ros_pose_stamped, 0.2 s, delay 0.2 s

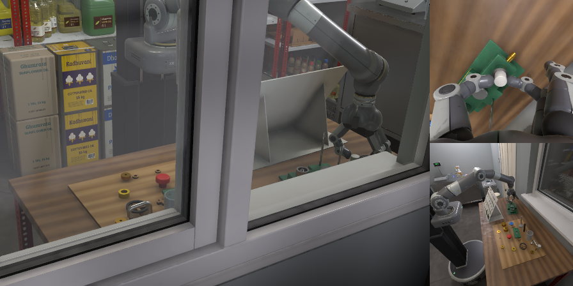R 755 261 889, 2 2 -100, 90 45 2, 25, tips 0 -27 158, 30 96 176, 0 21 160, -30 108 170. Base. Camera 1800 -945 1641, -75 51 -43, 54 84 6
pose: {position: {x: 0.7547, y: 0.2614, z: 0.8895}, orientation: {x: 0.527, y: 0.850, z: 0.012, w: 0.002}}
gripper: {position: 0.0245}
thumb: {thumb_x: 0.0000, thumb_y: -0.0266, thumb_z: 0.1576}
index: {index_x: 0.0303, index_y: 0.0958, index_z: 0.1763}
middle: {middle_x: 0.0000, middle_y: 0.0212, middle_z: 0.1604}
ring: {ring_x: -0.0303, ring_y: 0.1078, ring_z: 0.1704}
base: {forward: 0.0000, left: 0.0000, turn_left: 0.000}

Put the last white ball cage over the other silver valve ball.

pose: {position: {x: 0.7539, y: 0.2538, z: 0.9459}, orientation: {x: 0.537, y: 0.843, z: 0.012, w: -0.001}}
gripper: {position: 0.0364}
thumb: {thumb_x: 0.0000, thumb_y: -0.0310, thumb_z: 0.1575}
index: {index_x: 0.0303, index_y: 0.1149, index_z: 0.1652}
middle: {middle_x: 0.0000, middle_y: 0.0283, middle_z: 0.1599}
ring: {ring_x: -0.0303, ring_y: 0.1217, ring_z: 0.1598}
